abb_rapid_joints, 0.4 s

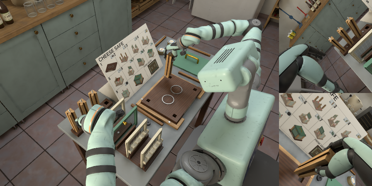R joints 107 98 -82 128 -124 76 -142, 493 -285 195, 0 0 -100, 100 0 0, 23, tips 13 21 104, 20 57 105, 5 57 105. L joints 106 107 -66 125 119 -89 74, 457 318 281, 0 -1 -100, -100 0 0, 81, tips 13 10 103, 18 -89 104, 3 -90 105. Torso joints 166. Base. Camera 94 503 917, 40 -52 -76, -79 -61 0
T_ROB_R: MoveAbsJ [106.6,98.3,-81.8,127.7,-124.0,76.0,-141.6], vmax, fine, tool0;
T_ROB_R: g_MoveTo 23.0;
T_ROB_R: Set_thumb [13.0,21.4,104.1];
T_ROB_R: Set_index [20.0,57.0,105.3];
T_ROB_R: Set_middle [5.0,57.0,105.3];
T_ROB_L: MoveAbsJ [106.2,107.2,-65.6,125.2,119.4,-89.0,73.5], vmax, fine, tool0;
T_ROB_L: g_MoveTo 80.6;
T_ROB_L: Set_thumb [12.7,10.4,103.3];
T_ROB_L: Set_index [17.8,-89.0,104.3];
T_ROB_L: Set_middle [3.4,-89.5,105.2];
Set_torso [166.1];
Set_base [0.0,0.0,0.0];

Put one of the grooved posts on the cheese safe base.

T_ROB_R: MoveAbsJ [103.2,103.2,-82.7,126.8,-121.9,70.6,-145.3], vmax, fine, tool0;
T_ROB_R: g_MoveTo 8.6;
T_ROB_R: Set_thumb [14.0,35.2,100.3];
T_ROB_R: Set_index [19.1,49.2,103.4];
T_ROB_R: Set_middle [5.5,49.4,102.1];
T_ROB_L: MoveAbsJ [106.1,107.2,-65.6,125.2,119.3,-89.1,73.5], vmax, fine, tool0;
